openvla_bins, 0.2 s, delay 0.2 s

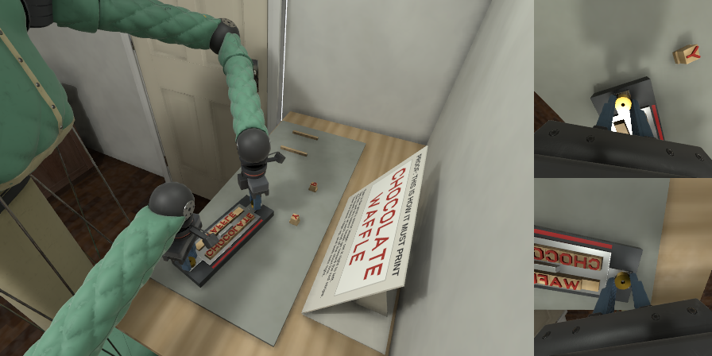R -194 206 746, -1 74 67, -23 65 -72, 25. L -35 72 895, -1 74 68, 34 64 -69, 25. Base. Camera 709, 1 -74 -67

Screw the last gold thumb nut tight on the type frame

128 128 128 127 189 184 44 128 128 128 127 189 183 44 128 128 128
